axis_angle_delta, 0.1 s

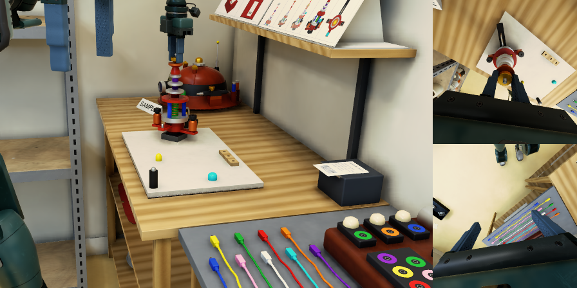R 381 -169 1176, 0 0 -100, 0 100 0, 110. L 248 714 1033, 0 0 -100, 76 -65 0, 29. Base. Camera 659 -739 1273, -18 93 -32, 98 20 4

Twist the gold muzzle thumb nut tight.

right position: 0.0 0.0 0.0
left position: 0.0 -0.1 0.1; gripper: 3.9
base: 0.0 0.0 0.0
